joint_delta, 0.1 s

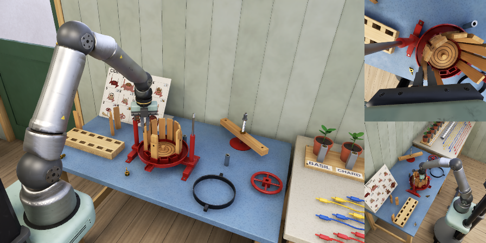R joints 3 27 -3 106 2 46 -38, 531 -51 190, 0 0 -100, 50 -86 0, 9. Torso joints 504. Base. Camera -348 -600 832, 79 33 -51, 40 -92 2

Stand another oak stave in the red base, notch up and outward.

R501512501505501483499491 B500500500
